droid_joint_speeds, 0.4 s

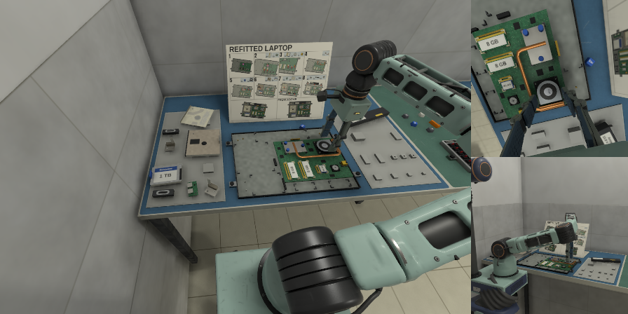R joints 85 74 98 104 -73 95 -69, 426 -251 902, -1 0 -100, 100 -1 -1, 61. Torso joints 269. Base. Head -6 52. Camera -6 127 1398, 61 -6 -79, -10 -99 0

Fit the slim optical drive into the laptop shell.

[-0.30, -0.12, 0.07, 0.23, 0.16, -0.06, 0.56, 0.40, -0.001, 0.000, 0.000, 0.000, 0.00, 0.00]
